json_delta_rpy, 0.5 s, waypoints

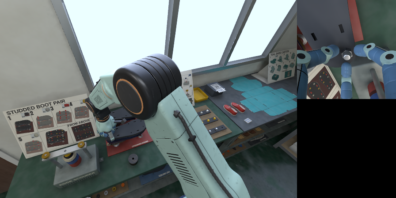R 467 250 153, 0 0 -100, -68 73 0, 28, tips 0 -22 146, 19 11 147, -19 11 146. Base. Camera 47 181 767, 69 -26 -68, -35 -94 0

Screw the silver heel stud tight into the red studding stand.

{"arm": {"position": {"x": 0.0, "y": -0.1, "z": -3.4}, "rotation": {"roll": 0.2, "pitch": -0.1, "yaw": 60.0}, "grip": 0.19, "thumb": {"thumb_x": 0.0, "thumb_y": 0.4, "thumb_z": 0.0}, "index": {"index_x": 0.0, "index_y": -0.9, "index_z": -0.6}, "middle": {"middle_x": -0.1, "middle_y": -0.5, "middle_z": -0.8}}, "base": {"forward": -0.1, "left": 0.0, "turn_left": 0.0}}
